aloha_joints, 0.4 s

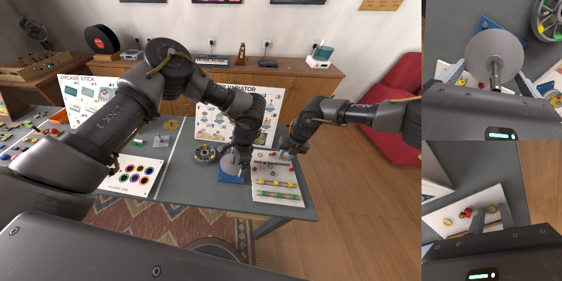R joints 98 25 -124 81 -60 11 -27, 590 -264 20, 0 0 -100, -9 -100 0, 33. L joints 104 -9 -118 89 -60 15 117, 479 -34 67, -1 0 -100, 94 33 -1, 108. Torso joints 694. Base. Camera 127 15 591, 65 13 -75, 19 -98 0
[1.810, -0.153, -2.063, 1.551, -1.048, 0.256, 2.048, 0.98, 1.704, 0.434, -2.171, 1.420, -1.047, 0.195, -0.475, 0.30, 0.694, 0.000, 0.000, 0.000]

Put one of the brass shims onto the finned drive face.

[1.810, -0.157, -2.070, 1.548, -1.041, 0.257, 2.050, 1.00, 1.701, 0.435, -2.172, 1.418, -1.045, 0.194, -0.476, 0.00, 0.694, 0.000, 0.000, 0.000]
